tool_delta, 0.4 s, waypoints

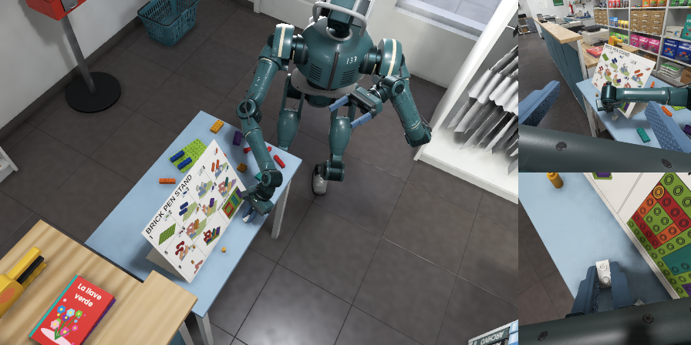R 33 1425 708, -38 87 -32, -64 0 77, 15. L 337 1045 905, -84 20 -51, -44 31 84, 110. Base. Camera 1447, 4 84 54, 100 -5 0

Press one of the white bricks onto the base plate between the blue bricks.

R504500493500501500493 L500500500 B500500500
